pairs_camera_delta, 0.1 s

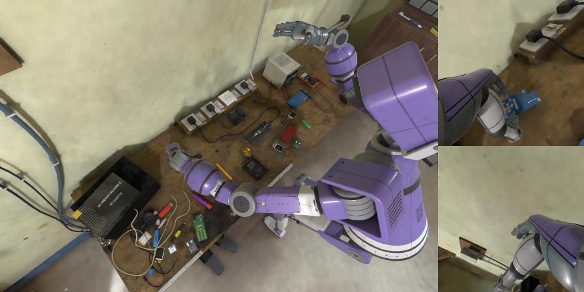R 260 -395 714, -66 55 -51, -74 -62 28, 96, tips 15 -12 123, 21 106 124, 4 106 125, -13 107 122. L -204 53 1005, -8 42 90, 48 81 -34, 23, tips 17 -20 107, 17 -72 108, 6 -44 64, -10 -43 57. Camera 1618, 7 -44 -90

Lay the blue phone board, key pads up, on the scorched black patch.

R: position x=+0 y=+0 z=+0 | L: position x=+14 y=-5 z=-36 rotation rx=+0.1 ry=-0.7 rz=-1.4 grip=-15 thumb thumb_x=+0 thumb_y=-4 thumb_z=-1 index index_x=+1 index_y=+6 index_z=-2 middle middle_x=+0 middle_y=+0 middle_z=+0 ring ring_x=+0 ring_y=+0 ring_z=+1
